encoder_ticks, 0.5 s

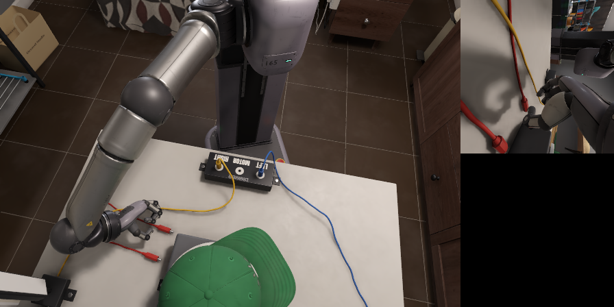R joints 106 31 -28 52 -140 104 -38, 439 -367 27, 33 56 -77, -86 50 0, 15, tips 14 20 90, 14 58 91, 5 37 62, -8 34 55. Torso joints 728. Base. Camera 652 -241 755, -45 10 -89, 19 98 2
3253,2400,1732,2644,451,3233,1617,15,14,20,90,14,58,91,5,37,62,-8,34,55,728,0,0,2048

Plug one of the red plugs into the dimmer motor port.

3231,2404,1740,2622,454,3237,1615,15,15,19,90,14,58,91,5,37,62,-8,34,55,728,0,0,2048
